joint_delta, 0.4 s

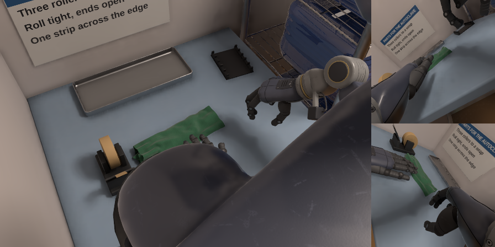R joints 6 -5 5 117 34 -81 -47, 398 -153 922, 10 9 -99, 76 63 14, 40, tips 15 19 125, 23 74 126, 7 74 125, -10 40 66, -22 39 59. L joints 12 -33 -43 97 -90 -31 80, 354 19 836, 46 -1 -89, -89 0 -46, 29, tips 56 -104 74, 27 -144 96, 4 -153 102, -17 -145 97, -40 -123 85. Torso joints 659. Base. Camera -54 265 1643, 57 -25 -78, -44 -90 -3

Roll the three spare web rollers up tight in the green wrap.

R500500500500500500500501t500500500r500500500l500500500 L565615464439615522436499t500500500r500500500l500500500 B500500500
